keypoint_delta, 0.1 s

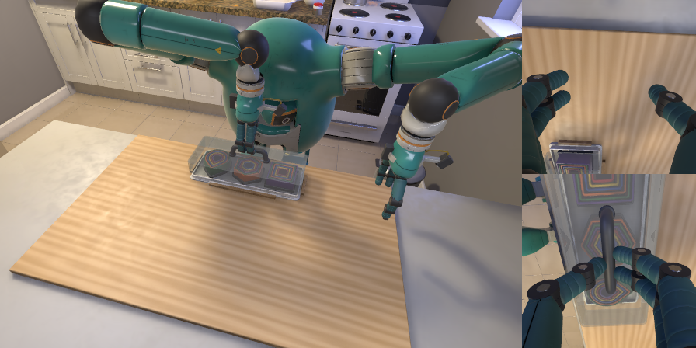R -12 447 581, 0 100 0, -24 0 -97, 6, tips 0 -11 145, 12 12 146, -12 12 146. L 294 465 438, 0 100 1, -24 1 -97, 81, tips 0 50 146, 12 -49 147, -12 -48 147. Base. Camera 1424, 3 68 73, 100 -4 0

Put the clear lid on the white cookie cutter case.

R500500500499500495501500506t500513494i500489496m500489496 L500500500499499496501499505t500500500i500500500m500500500 B500500500
